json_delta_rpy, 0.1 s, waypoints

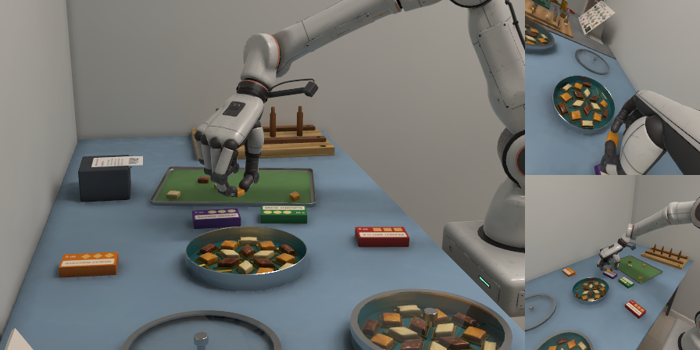R 633 -67 83, 3 2 -100, 67 74 3, 9, tips 25 44 155, 25 85 157, 9 63 92, -15 60 81, -31 59 74. Base. Camera 777 1225 526, -14 -94 -30, -99 15 0

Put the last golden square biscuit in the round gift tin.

{"arm": {"position": {"x": 9.6, "y": 66.8, "z": -0.5}, "rotation": {"roll": 1.2, "pitch": -0.1, "yaw": 13.5}, "grip": 0.00, "thumb": {"thumb_x": -0.2, "thumb_y": 4.7, "thumb_z": -1.6}, "index": {"index_x": 1.2, "index_y": -3.7, "index_z": -1.4}, "middle": {"middle_x": 0.0, "middle_y": 0.1, "middle_z": 0.0}, "ring": {"ring_x": -0.3, "ring_y": 0.4, "ring_z": -0.4}, "little": {"little_x": 0.6, "little_y": -0.1, "little_z": 0.0}}, "base": {"forward": 0.7, "left": -0.3, "turn_left": 0.1}}
